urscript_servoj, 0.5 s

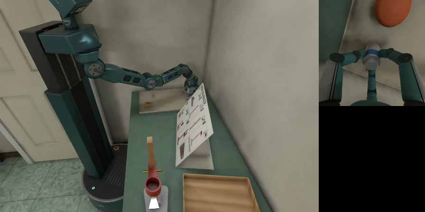R joints -45 53 47 -10 -60 -150, 529 454 773, -6 16 -98, -94 -35 0, 34, tips 0 -25 152, 22 13 152, -22 13 152. Torso joints 533. Base. Camera 624 -687 1517, -23 76 -61, 96 26 -4
servoj([-0.7793, 0.9221, 0.8253, -0.1674, -1.0465, -2.6227])
rq_move(196)
set_thumb([0.000, -0.025, 0.152])
set_index([0.022, 0.013, 0.152])
set_middle([-0.022, 0.013, 0.152])
set_torso([0.533])
set_base([0.000, 0.000, 0.0000])

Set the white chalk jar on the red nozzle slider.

servoj([-0.7781, 0.9424, 0.9093, -0.1579, -1.1488, -2.6429])
rq_move(221)
set_thumb([0.000, -0.011, 0.146])
set_index([0.003, 0.002, 0.143])
set_middle([-0.003, 0.002, 0.143])
